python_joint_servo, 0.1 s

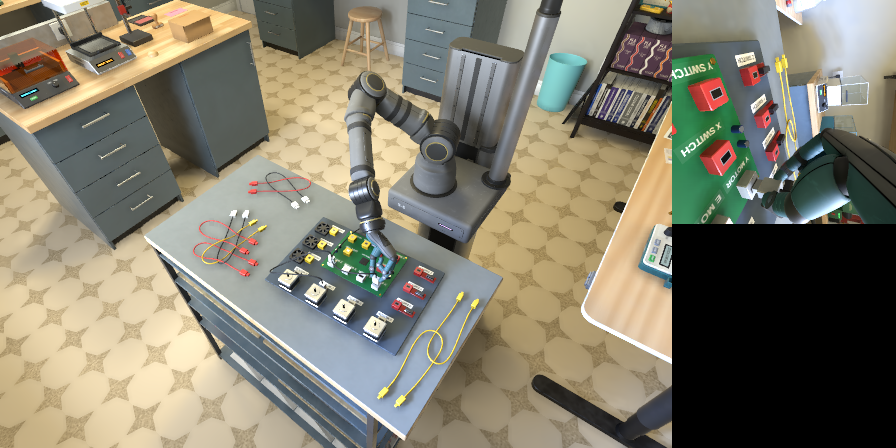R joints -107 -55 -98 121 -29 20 -88, 498 81 914, 58 3 -82, 0 100 4, 5, tips 13 27 104, 14 52 105, 6 37 53. Torso joints 510. Base. Camera 1006 405 1758, -51 -45 -73, -62 78 -5
arm.servo_j([-1.875, -0.962, -1.709, 2.111, -0.507, 0.342, -1.534])
arm.gripper.move(0.005)
arm.move_thumb(0.013, 0.027, 0.104)
arm.move_index(0.014, 0.052, 0.105)
arm.move_middle(0.006, 0.037, 0.053)
torso.move(0.510)
base.move(0.000, 0.000, 0.000)

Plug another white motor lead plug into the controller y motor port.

arm.servo_j([-1.880, -0.966, -1.719, 2.112, -0.511, 0.336, -1.537])
arm.gripper.move(0.000)
arm.move_thumb(0.015, 0.040, 0.100)
arm.move_index(0.015, 0.039, 0.100)
